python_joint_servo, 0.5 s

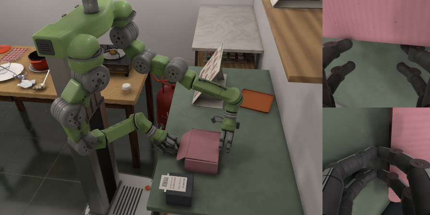R joints -57 -49 44 87 -28 -72 93, 380 -35 23, 77 -1 -64, 64 -1 77, 0, tips 19 -4 147, 18 7 146, -18 6 147, -18 -5 147. L joints -10 37 36 6 55 -94 -64, 625 -12 69, -5 -44 -90, 10 89 -44, 65, tips 19 40 147, 18 -40 147, -18 -40 147, -18 40 146. Torso joints 772. Base. Camera 589 -1062 1098, -21 77 -61, 97 23 -4
right.servo_j([-0.998, -0.848, 0.774, 1.525, -0.488, -1.254, 1.632])
right.gripper.move(0.000)
right.move_thumb(0.019, -0.004, 0.147)
right.move_index(0.018, 0.007, 0.146)
right.move_middle(-0.018, 0.006, 0.147)
right.move_ring(-0.018, -0.005, 0.147)
left.servo_j([-0.176, 0.652, 0.624, 0.098, 0.959, -1.637, -1.115])
left.gripper.move(0.065)
left.move_thumb(0.019, 0.040, 0.147)
left.move_index(0.018, -0.040, 0.147)
left.move_middle(-0.018, -0.040, 0.147)
left.move_ring(-0.018, 0.040, 0.146)
torso.move(0.772)
base.move(0.000, 0.000, 0.000)

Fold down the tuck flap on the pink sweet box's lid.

right.servo_j([-0.906, -0.848, 0.834, 1.535, -0.350, -1.275, 1.473])
right.gripper.move(0.051)
right.move_thumb(0.019, -0.035, 0.147)
right.move_index(0.018, 0.037, 0.147)
right.move_middle(-0.018, 0.037, 0.146)
right.move_ring(-0.018, -0.037, 0.147)
left.servo_j([-0.178, 0.648, 0.625, 0.100, 0.953, -1.635, -1.115])
left.gripper.move(0.063)
left.move_index(0.018, -0.039, 0.147)
